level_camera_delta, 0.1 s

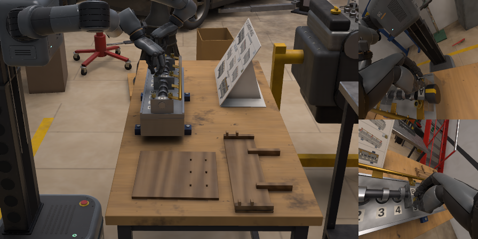R -88 677 1768, 6 100 -4, 82 -7 -57, 10, tips 14 34 123, 25 60 125, 6 60 124, -14 43 56. L -85 675 1975, -7 100 -4, 90 8 42, 9, tips 17 -34 123, 25 -60 124, 6 -58 124, -14 -43 56. Base. Camera 865, 0 45 89, 100 0 0

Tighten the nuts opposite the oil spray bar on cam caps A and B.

R500499499500470500509t501495500i501504500m500506500r500499505 L499500501500470500509t500505500i500496500m500494500r500502506
